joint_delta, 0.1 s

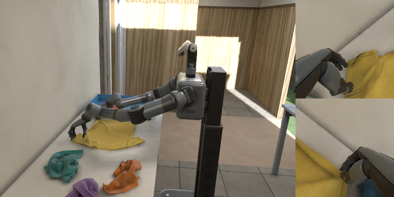R joints 37 43 -45 82 22 -48 51, 724 -233 827, 18 0 -98, 98 -1 18, 0, tips 17 44 121, 24 57 124, 6 57 125, -13 52 121. L joints 64 37 -71 68 46 -54 56, 752 133 850, -1 0 -100, -100 0 1, 45, tips 17 -19 123, 26 -79 124, 6 -81 124, -16 -82 121. Torso joints 629. Base. Camera 187 1628 1605, 8 -95 -30, -100 -9 3

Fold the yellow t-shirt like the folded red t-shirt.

R500500500500500500500501t504526486i498481492m500490495r500500500 L520446496413515520473498t500497500i500502500m500503500r500504500 B500500500
